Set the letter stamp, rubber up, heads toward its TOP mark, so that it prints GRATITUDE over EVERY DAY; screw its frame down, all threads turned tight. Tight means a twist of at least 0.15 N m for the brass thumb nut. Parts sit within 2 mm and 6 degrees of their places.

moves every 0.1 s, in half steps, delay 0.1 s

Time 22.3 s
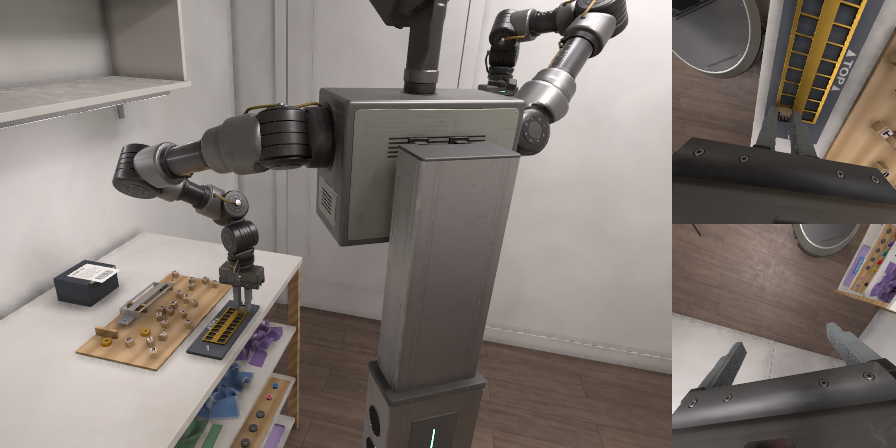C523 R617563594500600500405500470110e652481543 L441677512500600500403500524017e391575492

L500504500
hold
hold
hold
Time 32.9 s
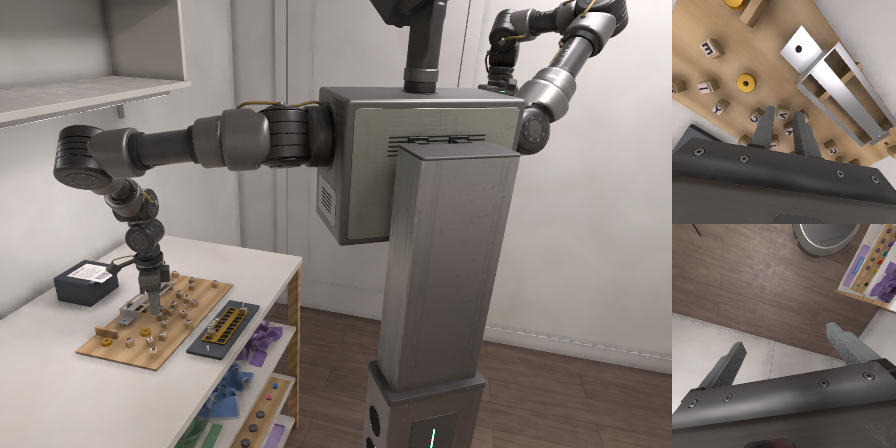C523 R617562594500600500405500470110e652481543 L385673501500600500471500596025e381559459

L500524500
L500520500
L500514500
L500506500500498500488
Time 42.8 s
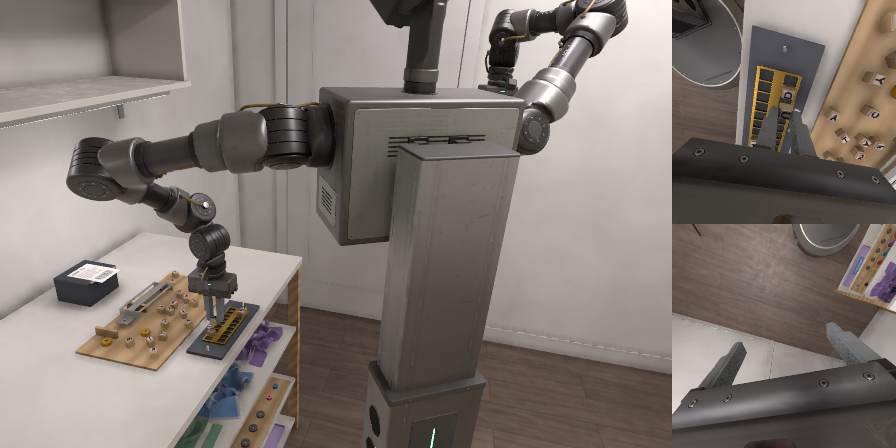C523 R617563594500600500405500470110e652481543 L427671491500600499403500524017e382566465

hold
hold
hold
L500508500
L500516500
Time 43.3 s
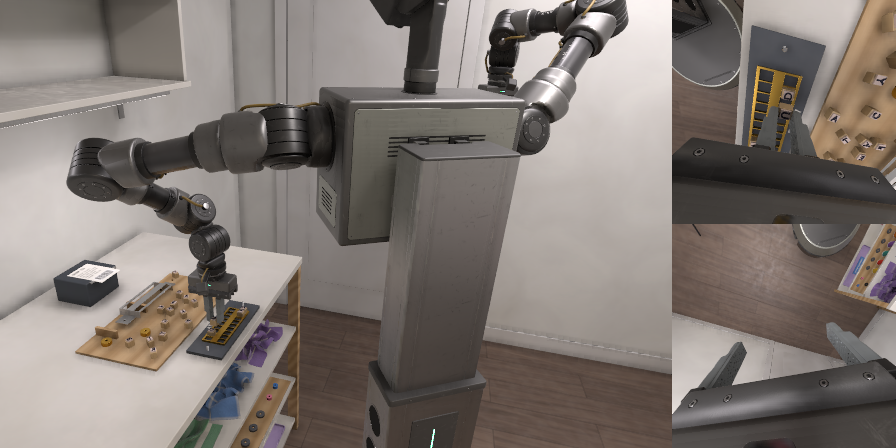C523 R617563594500600500405500470110e652481543 L427671491500600500403500524017e382566465

L500520500
L500518500
L500516500
L500514500
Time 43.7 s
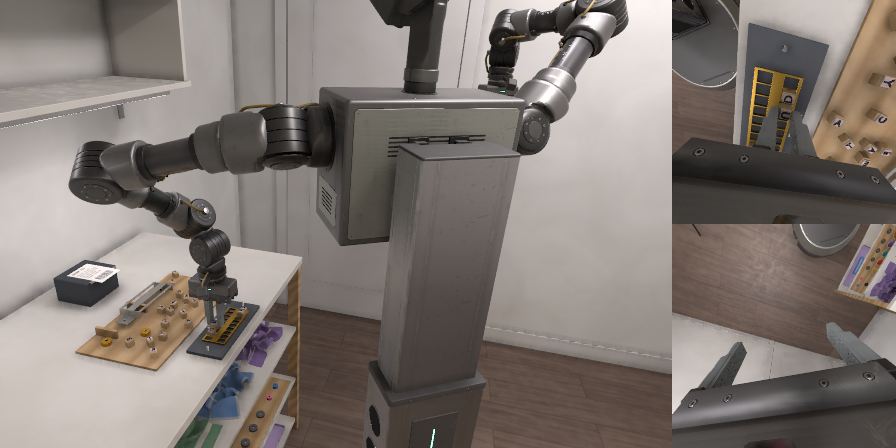C523 R617563594500600500405500470110e652481543 L427675491500600500403500524017e383568466

L500510500
L500506500
hold
hold
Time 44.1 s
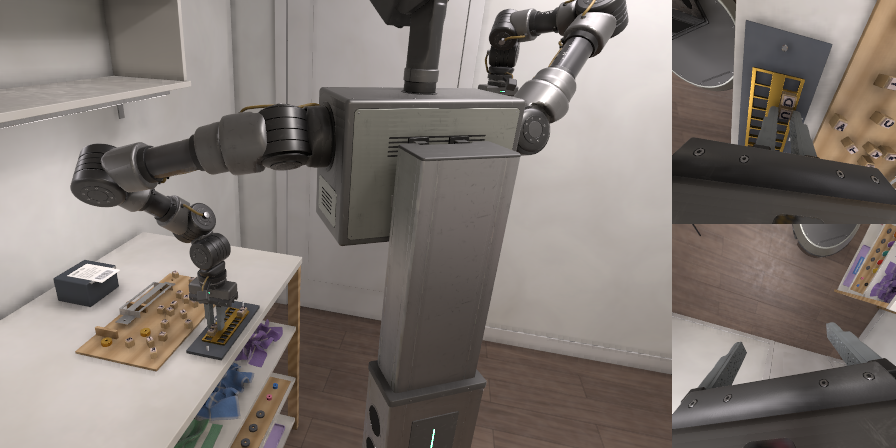C523 R617563594500600500405500470110e652481543 L427677491500600500403500524017e383569466

hold
L500500500501498502515
L500500500501498502507
L500500500500500500500
hold
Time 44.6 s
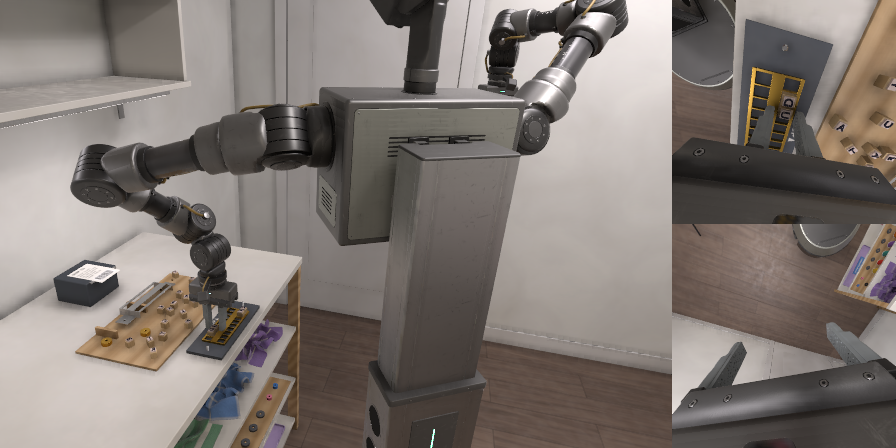C523 R617563594500600500405500470110e652481543 L427677491500600500403500523030e383569466

hold
hold
L500484500
L500456500
L484444493500488500500
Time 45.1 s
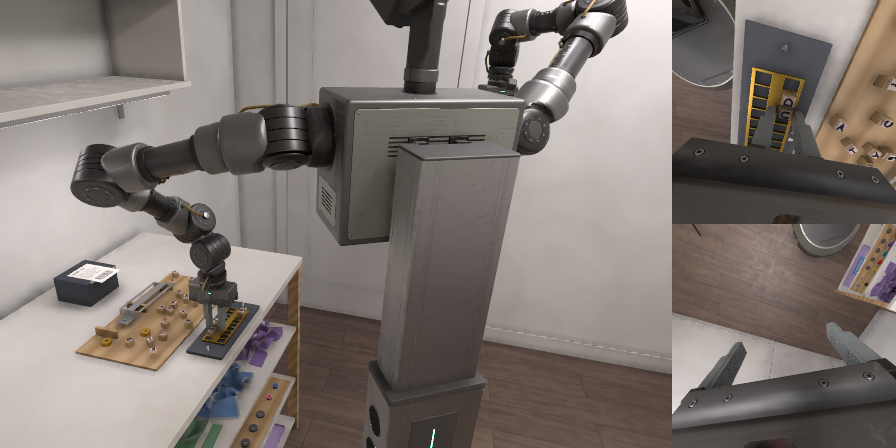C523 R617563594500600500405500470110e652481543 L427675491500600500403500523024e383567465

L453454482500470500500
L418474468500446500500
L389488458500424500500
L372496451500408500500
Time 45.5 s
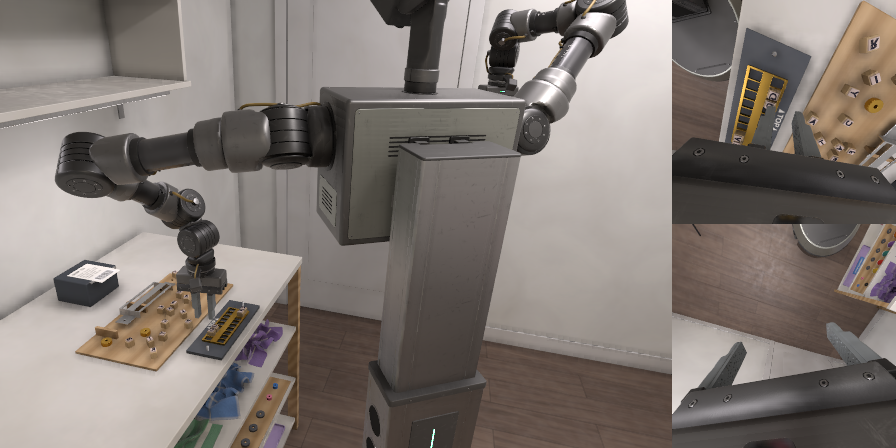C523 R617563594500600500405500470110e652481543 L416667487500600500400500498024e381558450

L369500451500402500500
L373504453500408500500
L383508458501418502500
L406514467501436502500
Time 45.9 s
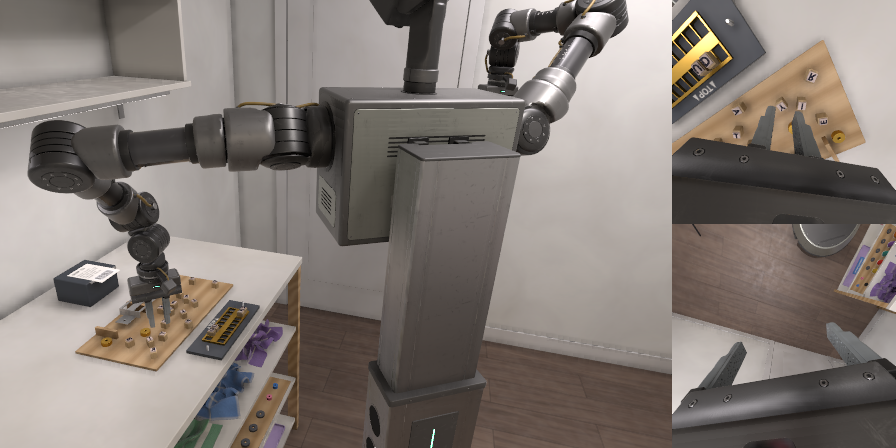C523 R617562594500600500405500470110e652481543 L390668478500600500422500437024e382551437

L442524478500460500500
L473524489500480500500
L490514495
L497504500
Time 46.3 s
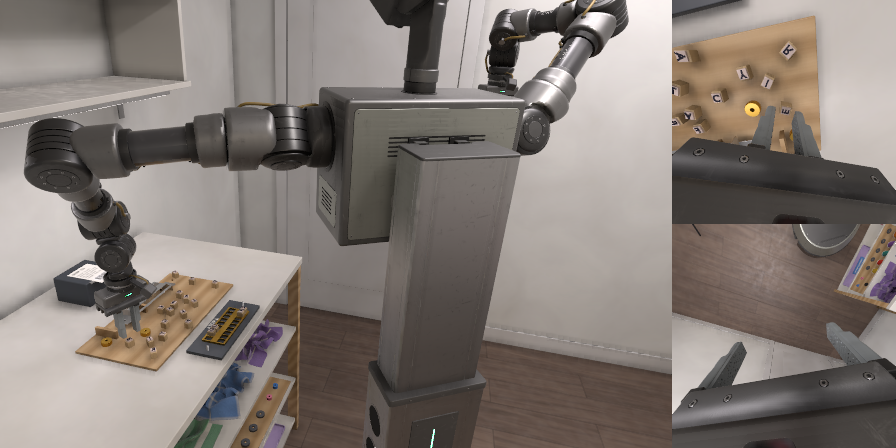C523 R617562594500600500405500470110e652481543 L379672473500600500441500419024e382552437

hold
hold
L503514500
L504528499500498500500
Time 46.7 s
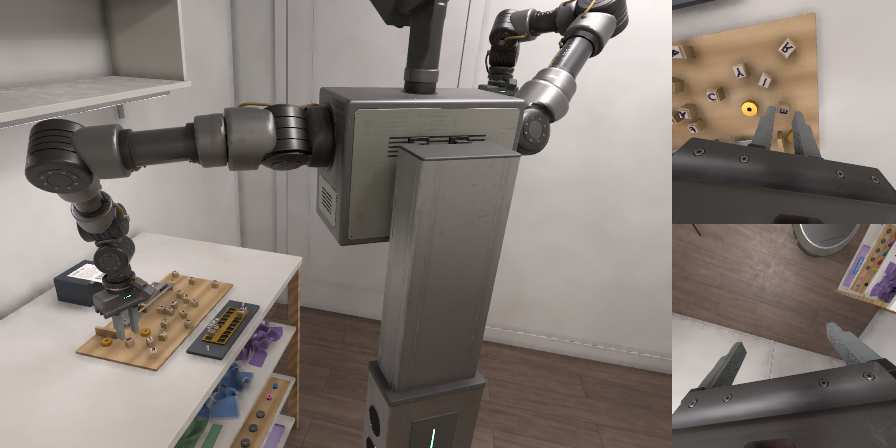C523 R617563594500600500405500470110e652481543 L379672473500600500441500419024e382552437

L504530499
L502522499
L500512500
L500506497500500500489
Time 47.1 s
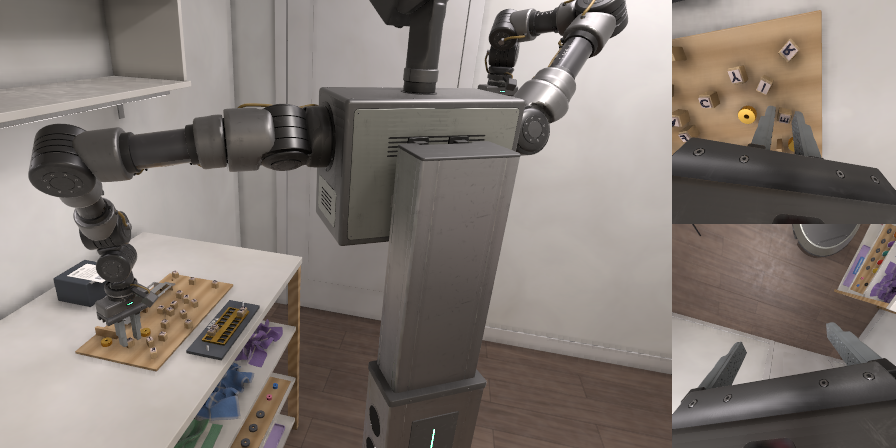C523 R617563594500600500405500470110e652481543 L379677473500600500442500419024e382555440

L502502499
hold
hold
L500496500
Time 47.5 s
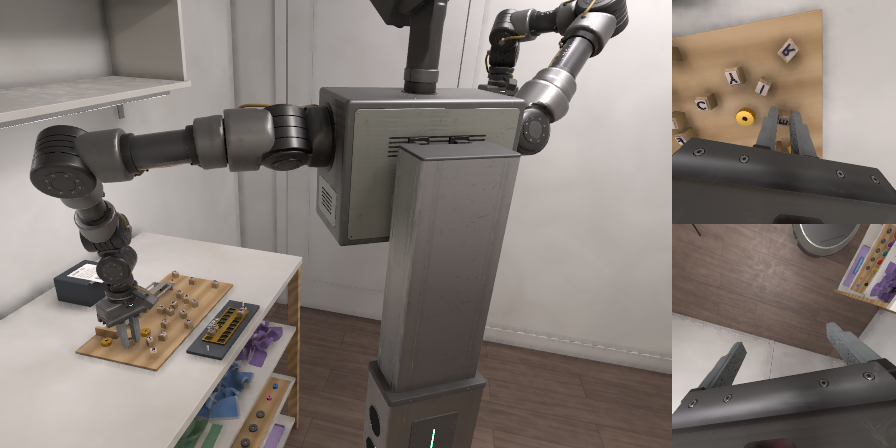C523 R617563594500600500405500470110e652481543 L380678473500600500442500419017e382555440

L500470500
L504446502500502500500
L526440512500514500500
L554454527500530500500
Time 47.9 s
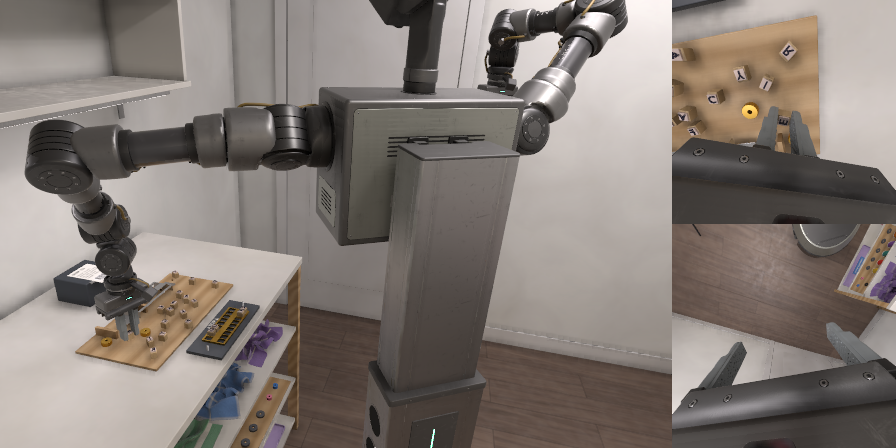C523 R617562594500600500405500470110e652481543 L381670474500600500439500421017e382551436

L586474545500548500500
L607488556498562501500
L620496561500570500500e490530572
L621498560499574498500
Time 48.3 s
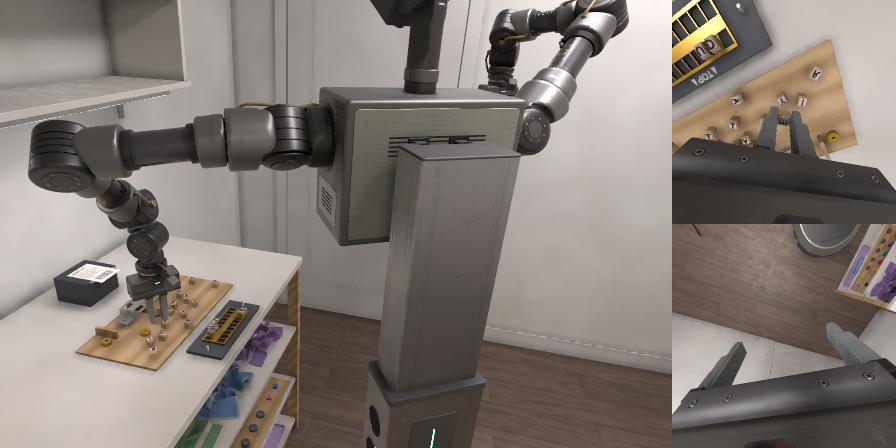C523 R617563594500600500405500470110e652481543 L401666484500600500413500450017e381554443

L620498561500574500500
L623502558500574500500
L618504560500570500500
L609506555499560498500
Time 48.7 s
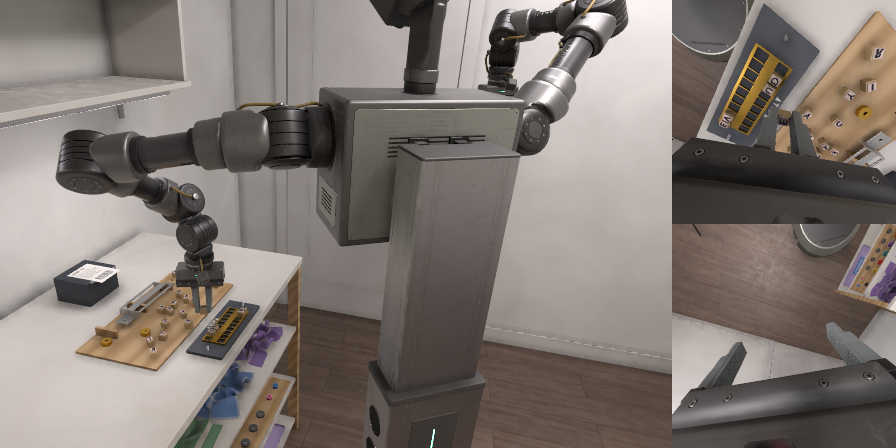C523 R617562594500600500405500470110e652481543 L425666496500600501400500499017e382563466

L590512544499546498500
L563520531500532500500e528534586
L531522515500516500500
L511518504
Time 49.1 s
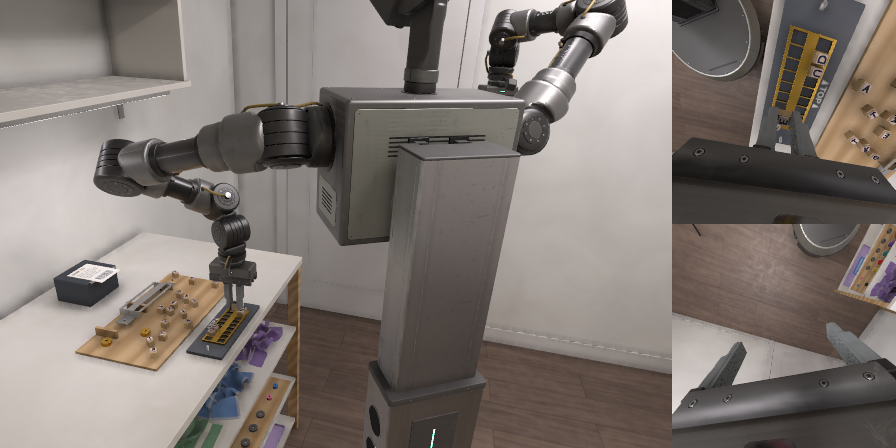C523 R617563594500600500405500470110e652481543 L439669503500600500403500523017e387571484

L500512497
L499508498500500500500
hold
hold
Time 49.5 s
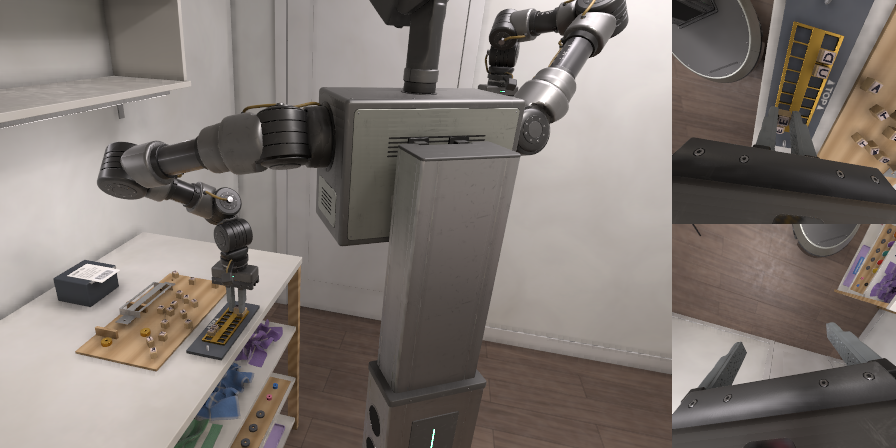C523 R617562594500600500405500470110e652481543 L439671503500600500403500523017e387572484

L500500500
hold
hold
L499508498
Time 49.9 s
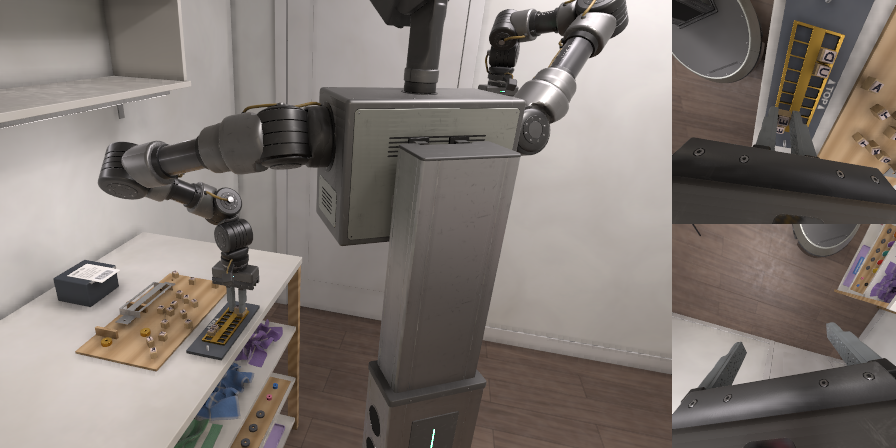C523 R617563594500600500405500470110e652481543 L439671503500600500403500523017e387572484

L497516500
L498520501
L500520500
L502516499
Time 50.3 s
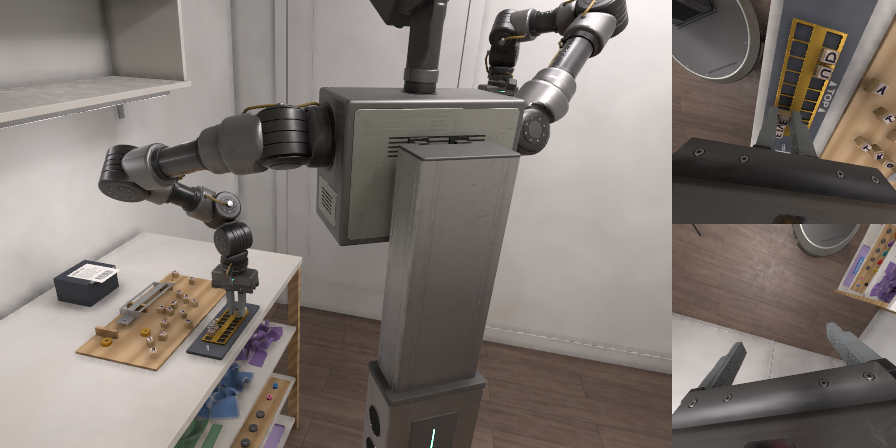C523 R617563594500600500405500470110e652481543 L438675503500600500403500523017e388574483

L500512500
L500508500
L500508500
hold
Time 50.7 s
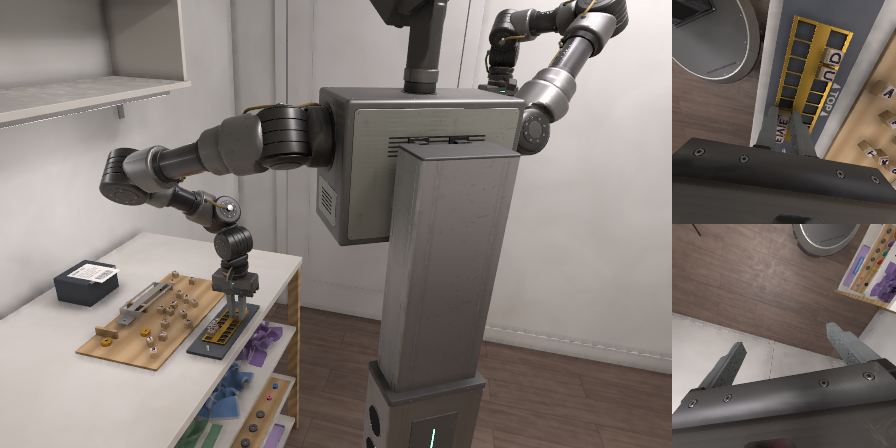C523 R617563594500600500405500470110e652481543 L438677503500600500403500523017e388575483

hold
hold
L500500500500500500514
L500500500500500500507
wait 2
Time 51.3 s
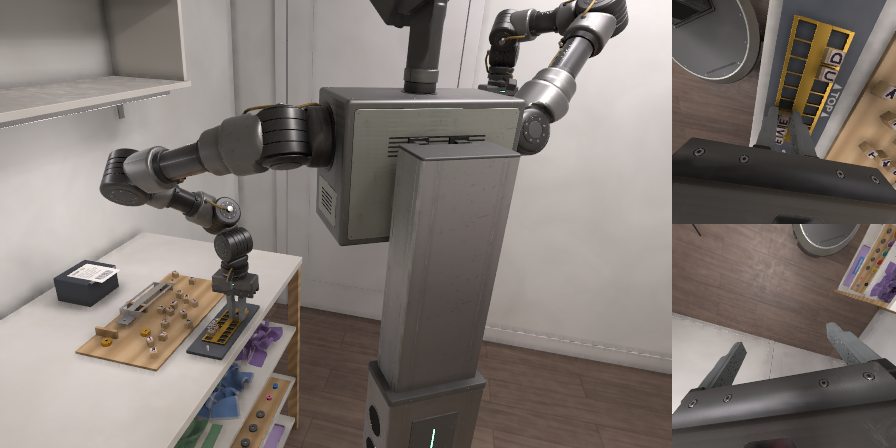C523 R617563594500600500405500470110e652481543 L438677503500600500403500523026e388575483

hold
hold
L500484500
L500456500
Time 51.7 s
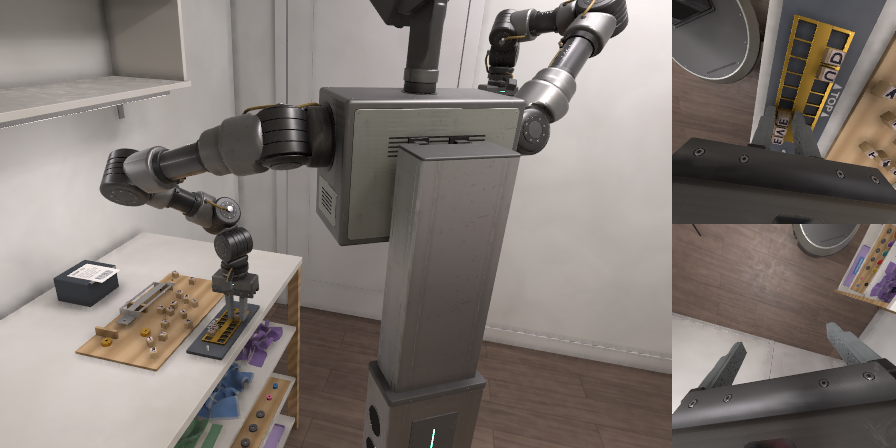C523 R617563594500600500405500470110e652481543 L438676503500600500403500523024e388575483

L492442515500502500500
L474454540500504500500
L456474572500506500500
L441488597500508500500e500468528
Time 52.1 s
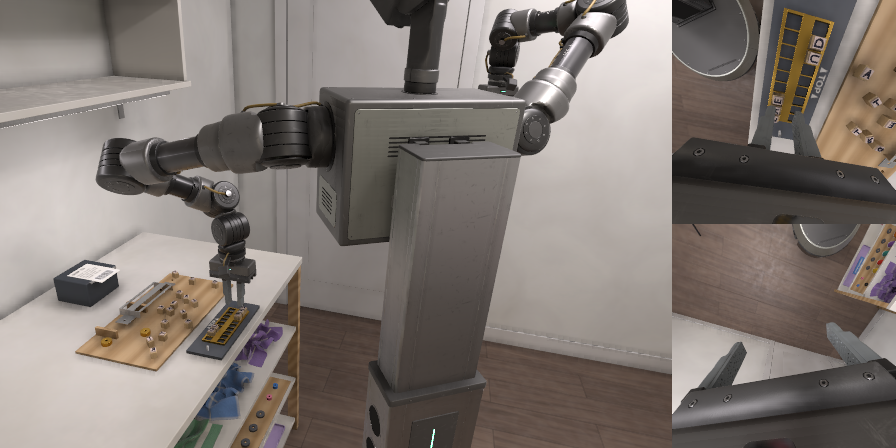C523 R617563594500600500405500470110e652481543 L434668510500600500403500526024e386568484

L432496612500510500500
L429498618500510500500
L432504612500510500500
L438508603501508502500
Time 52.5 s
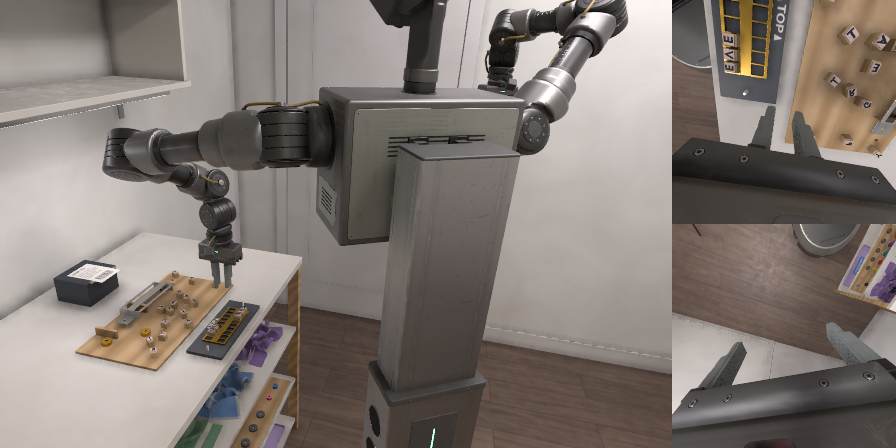C523 R617563594500600500405500470110e652481543 L420667533501600500405501532024e388565492

L451516581501506502500
L467524551501504502500
L484524524e512508521
L495514507
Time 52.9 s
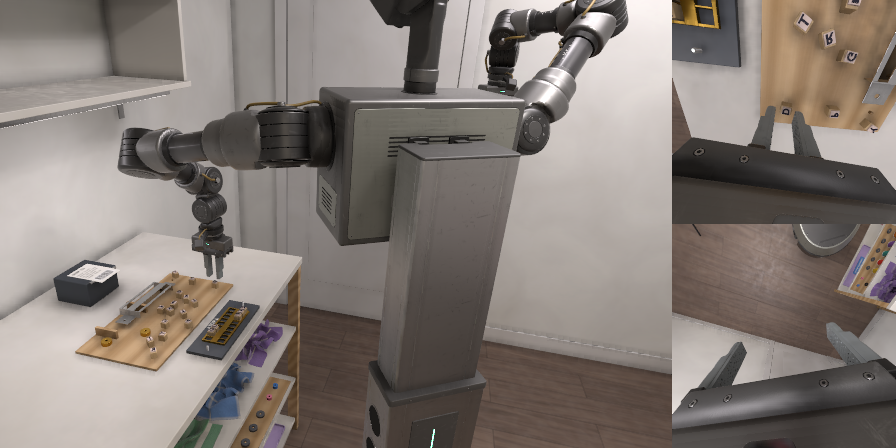C523 R617563594500600500405500470110e652481543 L413671544500600500406500535024e392566499

hold
hold
hold
L500514500
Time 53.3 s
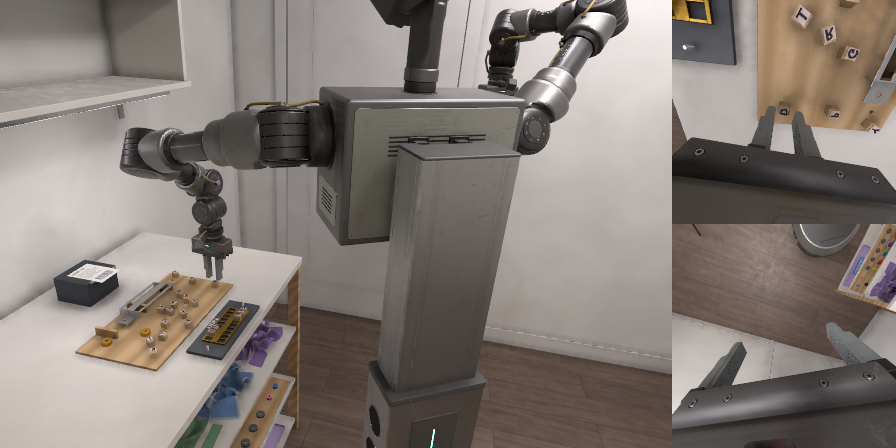C523 R617563594500600500405500470110e652481543 L413672545500600500406500535024e392566500

L500526500500502500500
L502530499
L502522499
L500514500
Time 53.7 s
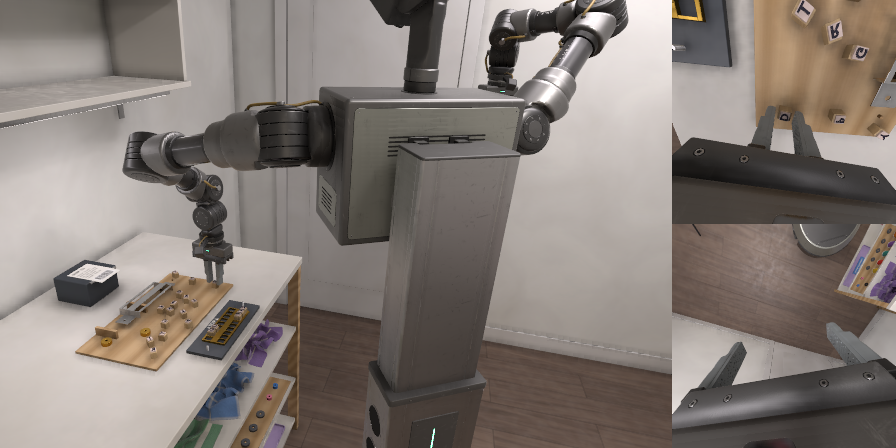C523 R617563594500600500405500470110e652481543 L413677545500600500407500536024e393569501

L500506500500500500489
hold
hold
hold
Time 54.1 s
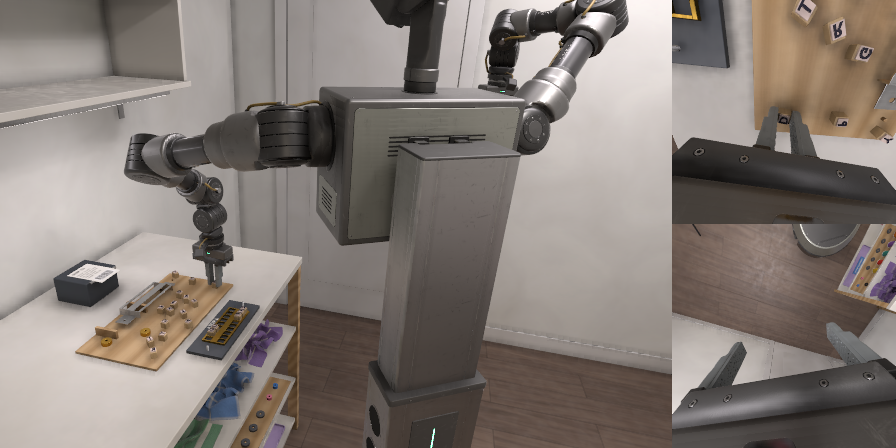C523 R617563594500600500405500470110e652481543 L413678545500600500407500536017e394570501

L500496500
L500472500
L502446496
L509440474500498500500
L520456446500496500500
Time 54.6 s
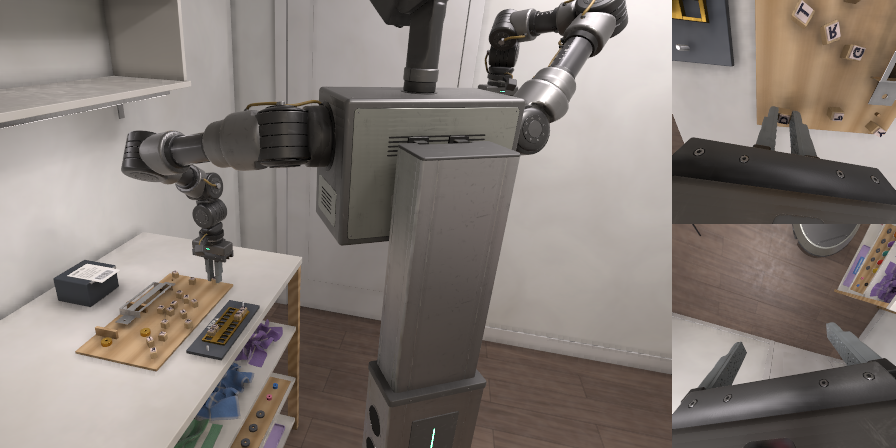C523 R617563594500600500405500470110e652481543 L413671544500600501407500536017e391565498

L531474416500494500500e473484447
L538486397499494498500e474488441
L544494382499492498500
L545498380499492498500
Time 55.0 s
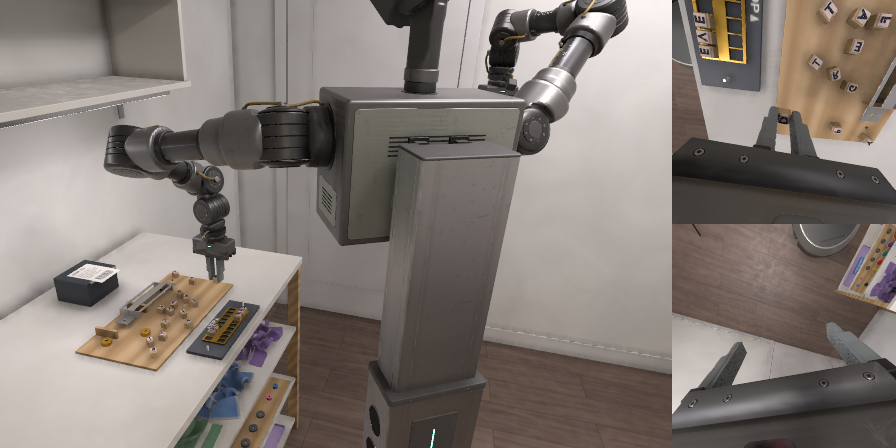C523 R617563594500600500405500470110e652481543 L420666527500600501405500532017e386563486

L545500380500492500500
L545502383500492500500
L545504386499492498500
L541508394499494498500e495510454
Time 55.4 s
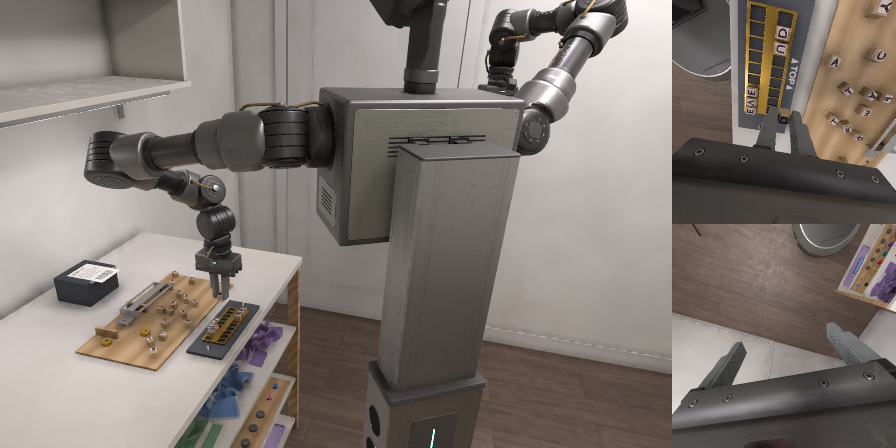C523 R617563594500600500405500470110e652481543 L429666503500600501404499527017e383566474

L531514416499494498500
L522520442
L511520473
L505518490500500500500
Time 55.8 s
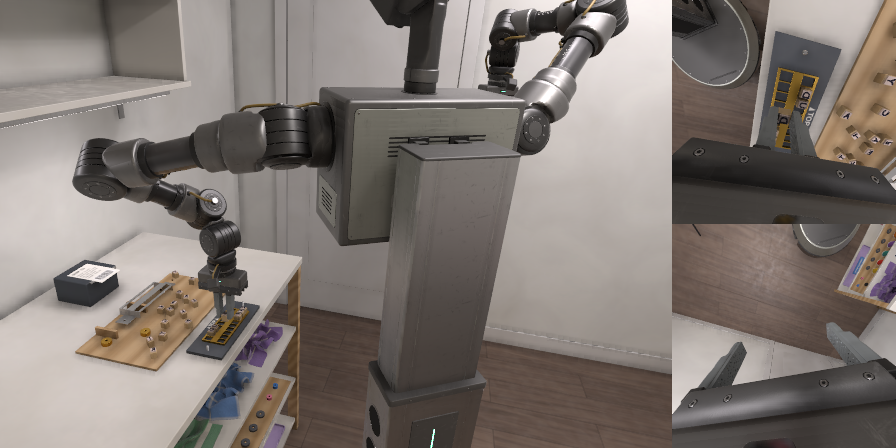C523 R617562594500600500405500470110e652481543 L435669488500600500403500524017e383568468

L502514499
L500510500
hold
hold
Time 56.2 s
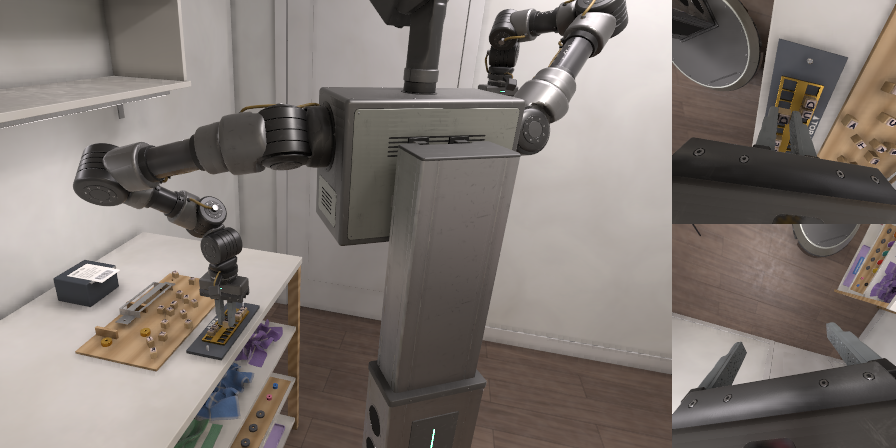C523 R617563594500600500405500470110e652481543 L435671488500600500403500523017e383569468

hold
L500510500
L500518500
L500522500
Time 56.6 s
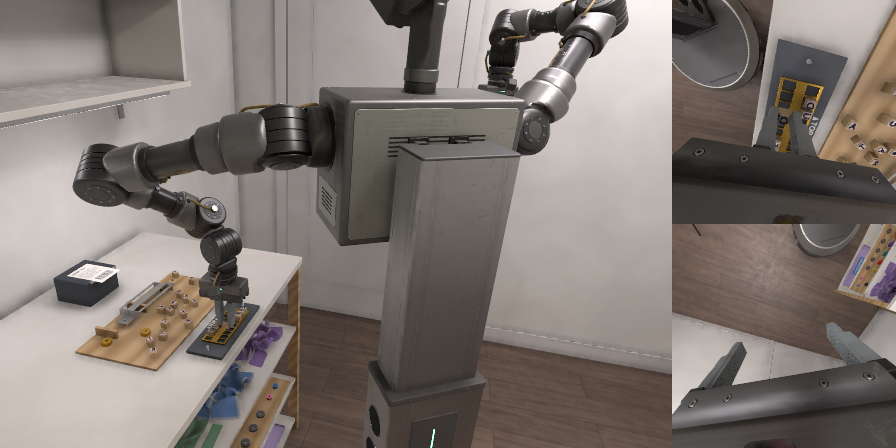C523 R617563594500600500405500470110e652481543 L435673487500600500403500524017e384570468

L497518500
L500516500
L500512500
L500510500
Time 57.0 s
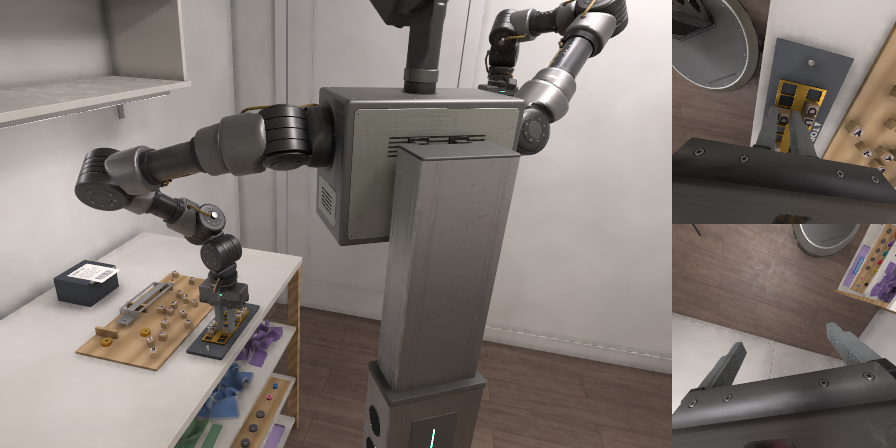C523 R617562594500600500405500470110e652481543 L435676487500600500403500524017e384572468

L500512500
hold
hold
hold
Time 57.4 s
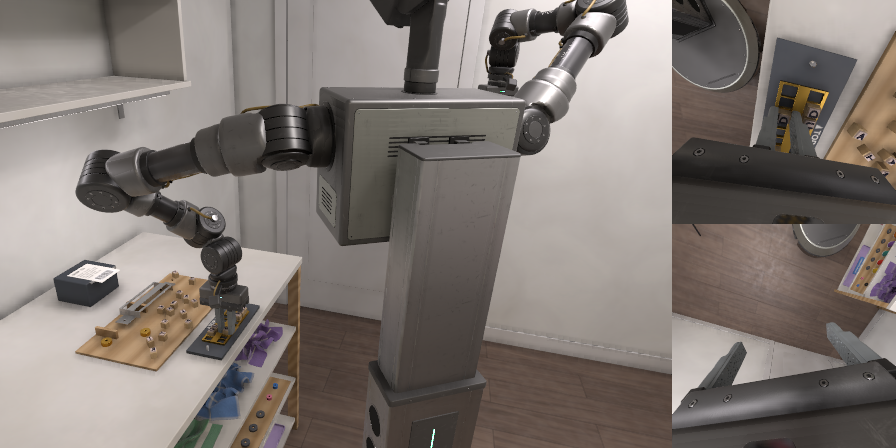C523 R617563594500600500405500470110e652481543 L435677487500600500403500524017e384573468

L500500500
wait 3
L500500500500500500515
L500500500500500500507
hold
hold
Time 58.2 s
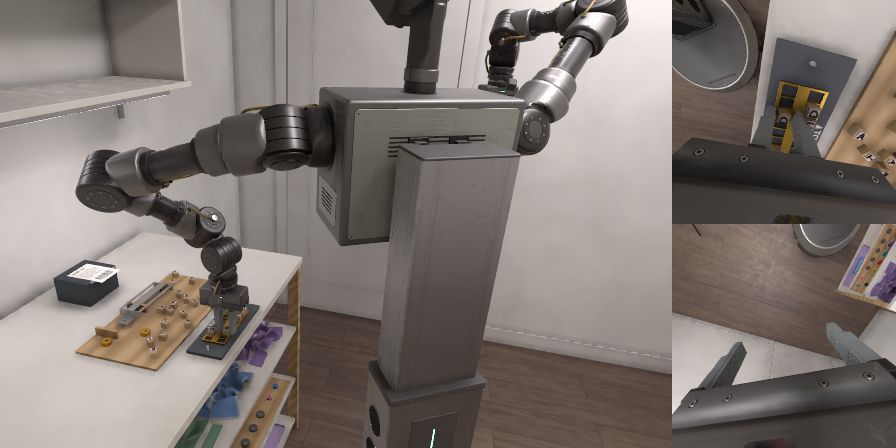C523 R617563594500600500405500470110e652481543 L435677487500600500403500524024e384573468

L500490500
L500464500
L488446508500506500500
L460450521500518500500
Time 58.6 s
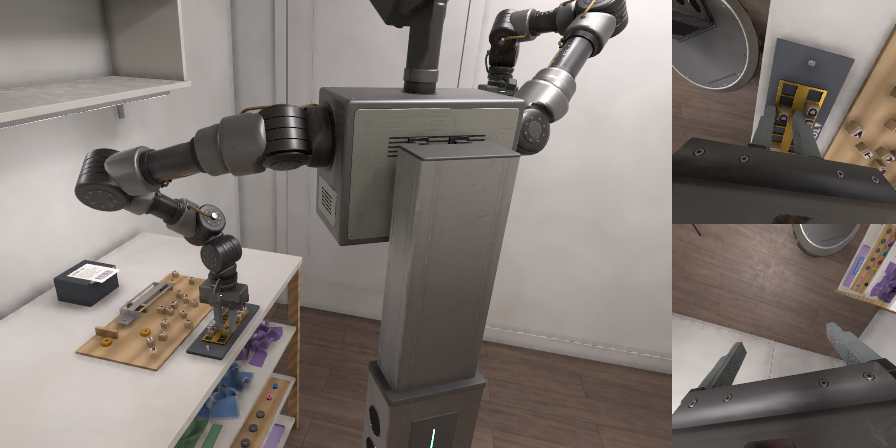C523 R617563594500600500405500470110e652481543 L434673487500600500403500524024e383569467

L429468537500534500500
L398484552500550500500
L381496561500560500500
L383504560500558500500
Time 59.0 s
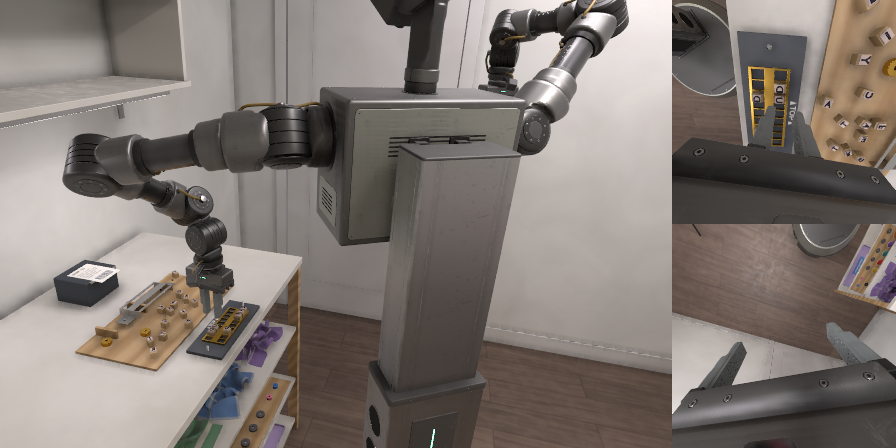C523 R617563594500600500405500470110e652481543 L419667495500600500413500549024e381561461

L401512550501548502500
L433524536501534502500
L466526518501518502500
L488518505
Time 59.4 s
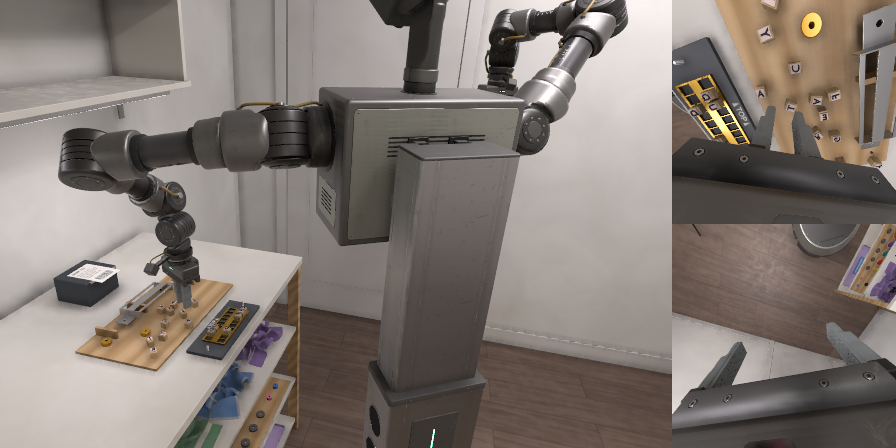C523 R617563594500600500405500470110e652481543 L402670504501600500431500572024e381561462

hold
hold
hold
L500514500e502504512
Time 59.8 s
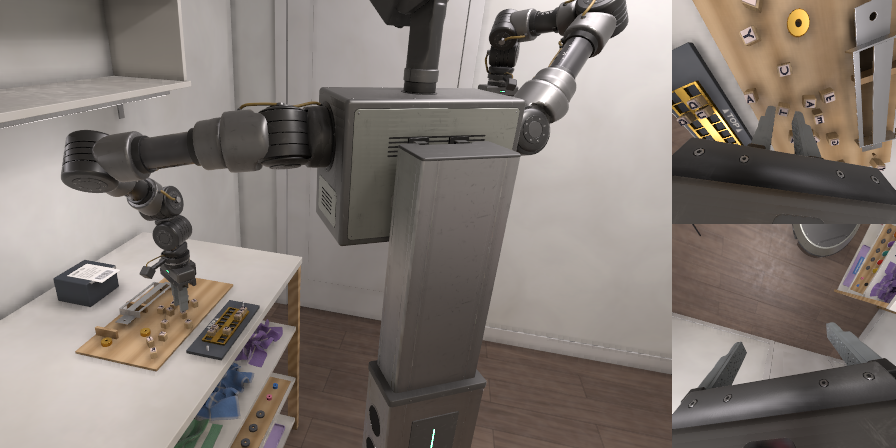C523 R617562594500600500405500470110e652481543 L401672505500600501431500573024e381561463

L502528499e504510520
L503530500e504514517
L500522500
L500512500500500500500
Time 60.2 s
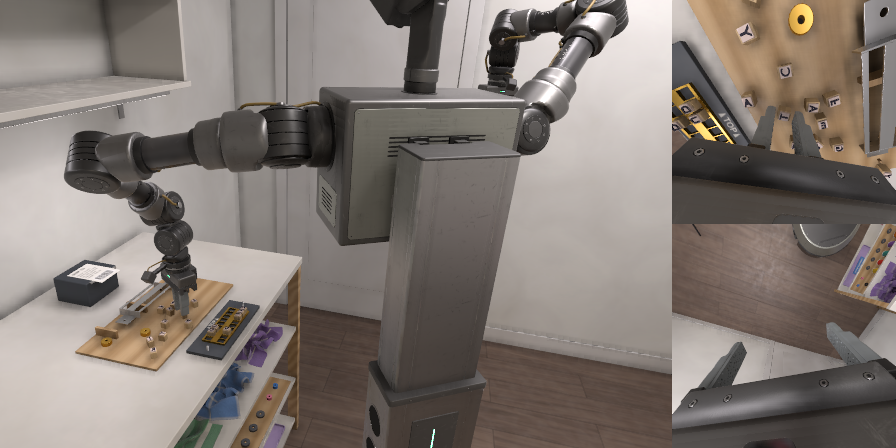C523 R617563594500600500405500470110e652481543 L401676505500600500431500573024e382563465

L500506500500500500489
hold
hold
hold
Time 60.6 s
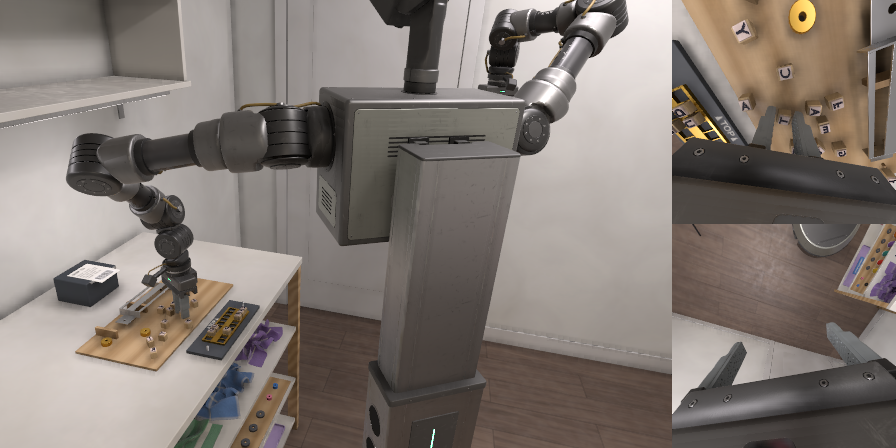C523 R617563594500600500405500470110e652481543 L401678505500600500431500573018e382564466

L499496498
L499472498
L502446499500506500500
L509446498500528500500
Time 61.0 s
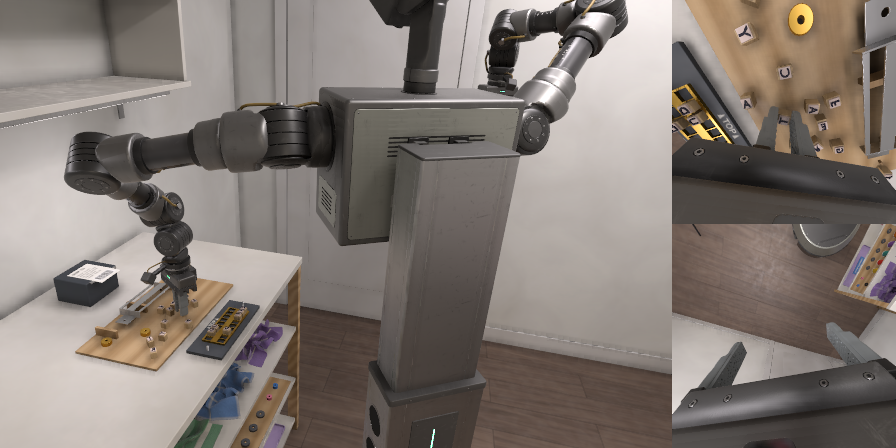C523 R617563594500600500405500470110e652481543 L401672505500600501432500574017e381561463

L516462494498554501500
L526478491498580501500
L534484487500594500500
L540490485500604500500
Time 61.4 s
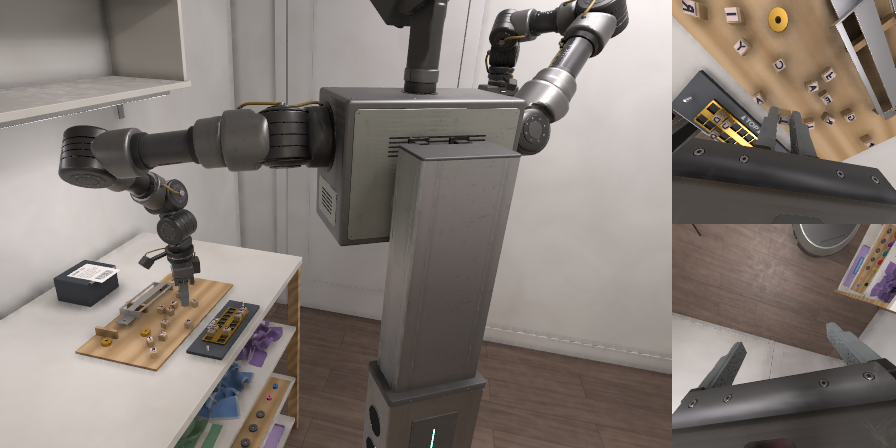C523 R617563594500600500405500470110e652481543 L406667503500600500475500597017e381559462

L540494485500604500500e499496508
L540498485499606498500
L538498486500606500500
L538500486500606500500
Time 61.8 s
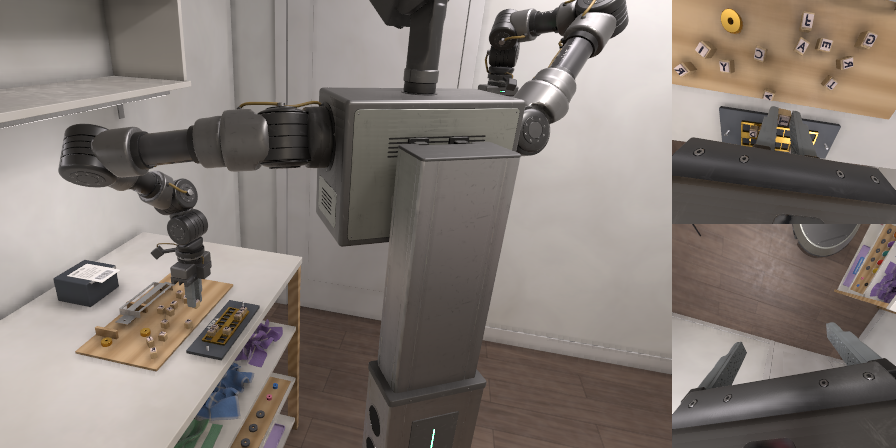C523 R617563594500600500405500470110e652481543 L414666500500600500546500589017e381559463

L537500485500604500500
L537502485500606500500e503506516
L538504483500604500500e503506519
L541504486500602500500
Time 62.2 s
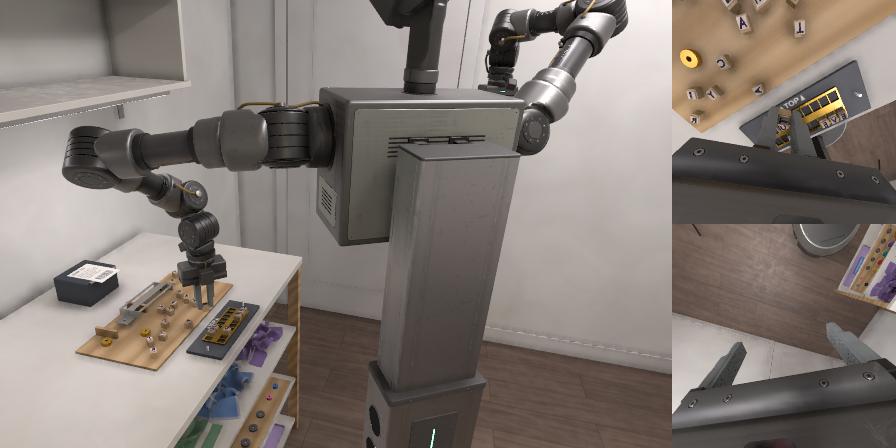C523 R617562594500600500405500470110e652481543 L421666497500600500593500536017e381560466

L541506486499594498500
L529512488499576498500
L521518490500556500500
L509520495500532500500
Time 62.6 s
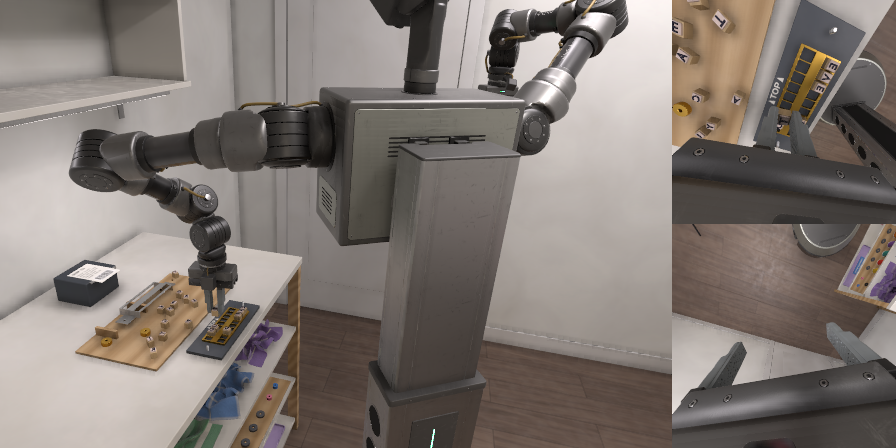C523 R617563594500600500405500470110e652481543 L427668495500600500598500482017e382563469

L503518497
L500512500
L500508500
L500504500
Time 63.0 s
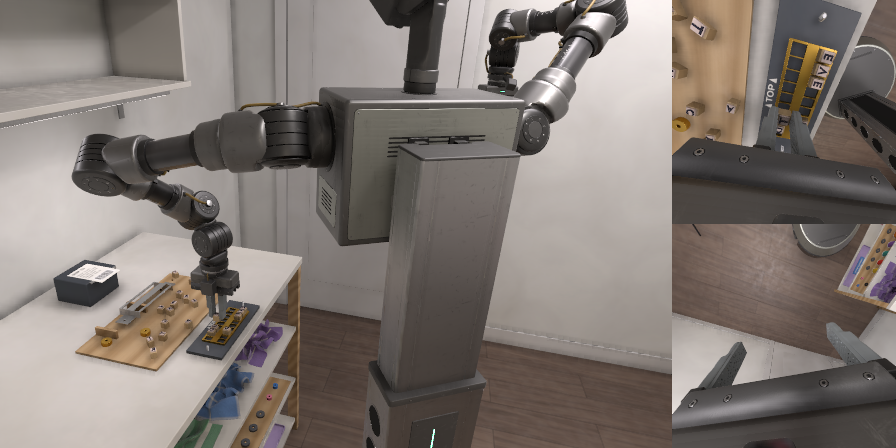C523 R617563594500600500405500470110e652481543 L428671494500600499597500476017e383565470

hold
hold
L502502499
L500504497
L500510497500498500500
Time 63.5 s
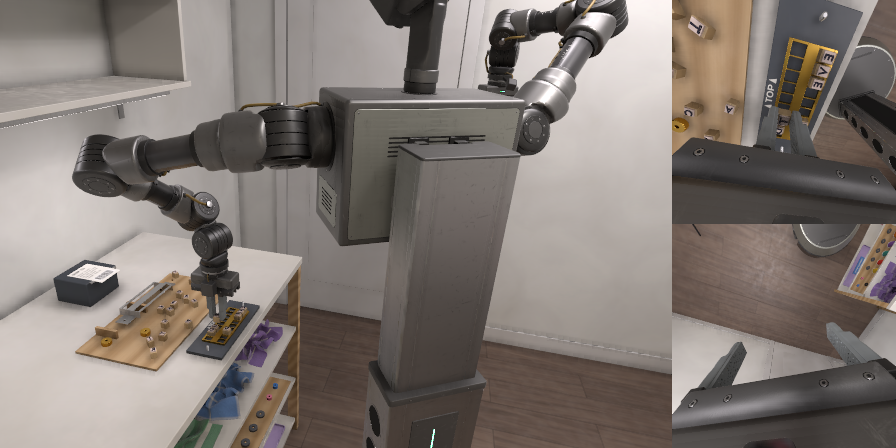C523 R617563594500600500405500470110e652481543 L428672494500600499597500477017e383566470

L500516500
L500518500
L500518500
L500514500
